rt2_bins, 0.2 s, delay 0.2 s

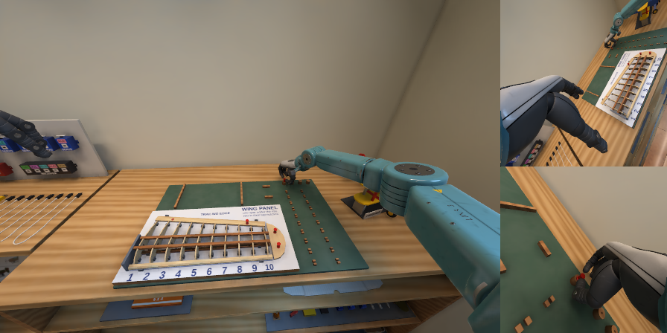R 717 -384 28, 10 2 -99, 99 9 10, 8, tips 17 31 106, 18 64 107, 7 43 74. L 478 256 368, 0 0 -100, -76 65 0, 96, tips 15 12 123, 21 -106 124, 4 -106 125. Base. Head -19 32. Camera 175 -29 490, 81 -27 -52, -32 -95 0

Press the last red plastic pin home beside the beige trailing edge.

0 128 128 127 128 128 128 234 128 128 128 128 128 128 128 128 128 128 128 128 128 128 128 0 128 128 128 128 128 128 128 128 128 128 128 128 128 128
